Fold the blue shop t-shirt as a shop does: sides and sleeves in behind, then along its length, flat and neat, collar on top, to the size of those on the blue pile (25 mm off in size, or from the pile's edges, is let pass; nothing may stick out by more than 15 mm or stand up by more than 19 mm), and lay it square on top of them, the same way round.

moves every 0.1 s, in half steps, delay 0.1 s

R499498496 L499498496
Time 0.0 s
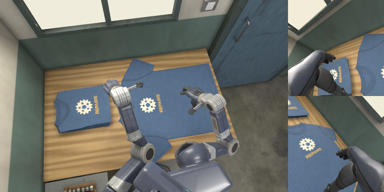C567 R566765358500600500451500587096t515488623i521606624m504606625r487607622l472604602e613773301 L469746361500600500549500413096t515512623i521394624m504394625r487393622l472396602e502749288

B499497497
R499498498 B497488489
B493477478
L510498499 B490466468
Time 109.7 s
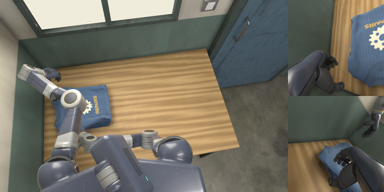C567 R405799319477597508432478570047t515516624i521578625m504578625r487579622l473581609e512774307 L369778391471596495436477426052t515486624i521420625m504420625r487420622l473417609e427713335

R468504496511504503500 L492522494506482498500
R468506496512504505500 L492526494506482498500
R468506496514504505500 L490526494506482498500
R470506497514504505500 L493528496506482498500
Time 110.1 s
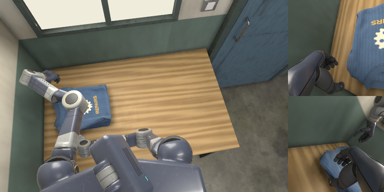C567 R397800319475595517435470570047t515516624i521578625m504578625r487579622l473581609e505771308 L367784391473596495447480418052t515486624i521420625m504420625r487420622l473417609e428716335

R473508499512504505500 L493530496506482498500
R475510500511504503500 L495530497507480496500
R477510500511504503500 L497532495507480496500
R482512501512504505500 L497532497506482498500
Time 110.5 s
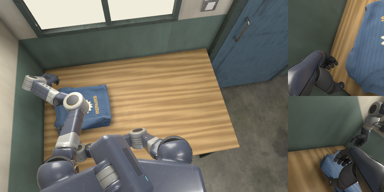C567 R390802319473593527438462569047t515516624i521578625m504578625r487579622l473581609e498768307 L365791390476597495459486410052t515486624i521420625m504420625r487420622l473417609e428719334

R486514502510502506500 L497534497506484498500e498510499
R486516504507502504500 L499534498506484498500
R489520505507504504500 L499536498504486499500
R489524505505502505500 L501538498502492499500
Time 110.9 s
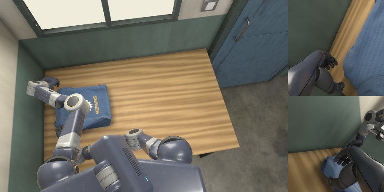C567 R387806321471590534441456568047t515516624i521578625m504578625r487579622l473581609e494767305 L364799390478598496471490405052t515486624i521420625m504420625r487420622l473417609e429722334

R491528504505502505500 L499538498502494499500
R493528506505502505500 L499536498502494499500
R495524505503502503500 L501528498502494499500
R499518504502502501500 L501522498502496499500
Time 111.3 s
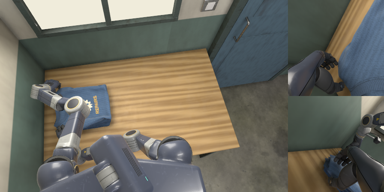C567 R384812322469587538444451567047t515516624i521578625m504578625r487579622l473581609e491765303 L364808390479598496476491403052t515486624i521420625m504420625r487420622l473417609e427727333

R501510502 L502514499502498499500
R500506500501500502500 L501508498500498500500
L503502497
hold
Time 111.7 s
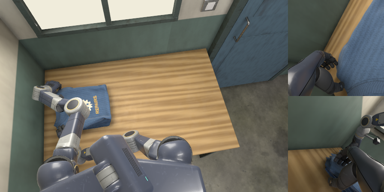C567 R384814323468587538445450567047t515516624i521578625m504578625r487579622l473581609e490765302 L364811390480598496478491403052t515486624i521420625m504420625r487420622l473417609e427729332

hold
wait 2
L506498498
L506496500
hold
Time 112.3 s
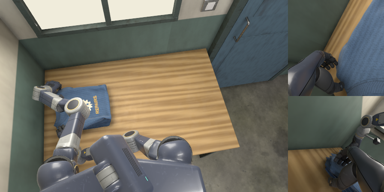C567 R384814323468587538445450567047t515516624i521578625m504578625r487579622l473581609e490765302 L364811390480598496478491403052t515486624i521420625m504420625r487420622l473417609e427729332

hold
L501498498
Rt500504500i500496500m500496500r500496500l500496500 Lt500495500i500504500m500504500r500504500l500503500
R502500499t500505500i500495500m500495500r500495500l500495500 L503500497504500499500t500494500i500505500m500505500r500505500l500504500
Rm500495500r500495500l500495500 L503500497506502500500i500505500m500505500r500505500
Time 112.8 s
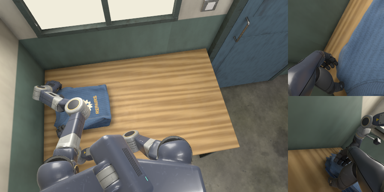C567 R384814323468587538445450567044t515517624i521576625m504576625r487577622l473579609e490765302 L364811390480598496478492403048t515484624i521422625m504422625r487422622l473419609e427729332

R502500499t500504500i500496500m500495500r500495500l500495500 L503500495508502500500t500496500i500505500m500505500r500506500l500504500e496496501
Rt500503500i500496500m500495500r500494500l500495500 L503500495508500498500t500496500i500505500m500505500r500506500l500504500
Rt500503500i500496500m500494500r500494500l500495500 L503500497508500498500i500505500m500505500r500506500l500504500
R504500499t500503500i500496500m500494499r500494500l500495500 L505500497506502498500t500496500i500505500m500505500r500506500l500504500
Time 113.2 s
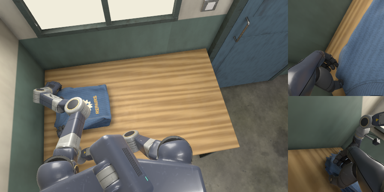C567 R384815323468587538445450567034t515522624i521571625m504571626r487570622l473572609e490765302 L365811390481598502477498403036t515479624i521427625m504428625r488429622l473424609e427729332

Rt500504500i500496500m500494499r500494500l500495500 L503500497504502499500t500496500i500505500m500505500r500506500l500504500
Rt500504500i500496500m500494499r500494500l500495500 Lt500496500i500505500m500505500r500506500l500504500
R501502498t500504500i500495500m500494500r500494499l500495500 Lt500496500i500506500m500505500r500506500l500504500
Rt500504500i500495500m500494500r500493499l500495500 Lt500495500i500506500m500505500r500506500l500505500
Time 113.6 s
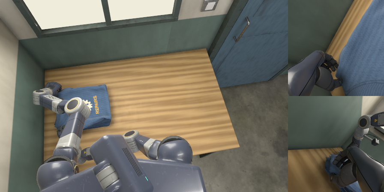C567 R384814323468587539445450567026t515526624i521567625m504567626r487565622l473566609e490765302 L365811390481598505476500403026t515475624i521432626m504434625r488436622l472429609e427729332

Rt500504500i500495500m500494499r500493499l500495500 Lt500495500i500506500m500505500r500506500l500505500
Rt500504500i500494500m500499499l500495500 Lt500495500i500507500m500505500r500506500l500506500
Rt500504500i500494500m500499499r500494499l500495500 Lt500495500i500508499m500505500r500506500l500506500
Rt500504500i500493499r501496499l500495500 Lt500495500i500508499m500506500r500506499l500506500
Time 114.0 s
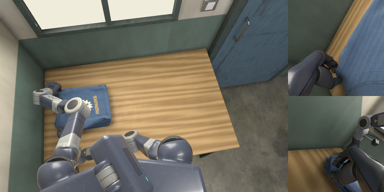C567 R383814323468586539445450566018t515530624i521562626m504566626r487561622l472560609e490764302 L365811390481598505476500403015t515469625i521438626m504440626r487444622l472436610e427729332

Rt500505500i500492499r501498499l500495500 Lt500495500i500508499m500506500r500506499l500506500
Rt500505500i500493499l500495500 Lt500495500i500506500m500506500r500506500l500506500
Rt500505500i500494500l500495500 Lt500495500i500506500m500506500l500506500
Rt500505500i500493500l500495500 Lt500494500i500507499m500506500r500503500l500506500
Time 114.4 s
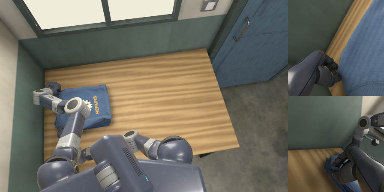C567 R383814323468586539445450566011t515535625i522556626m504566626r487561622l472553609e490764302 L365811390481598505476500403001t515463625i521445627m504449626r487452622l472444610e427729332

Rt500506500i499492499r500498499 Lt500494500i500508498m500505500l501506500
Rt500507499i499491497 Lt500493500l501505500
Rt500509499i499494498 Lt500492499i500504499
Rt501517494i499488496m500495498l501503500 Lt502482493i499512496m500504497
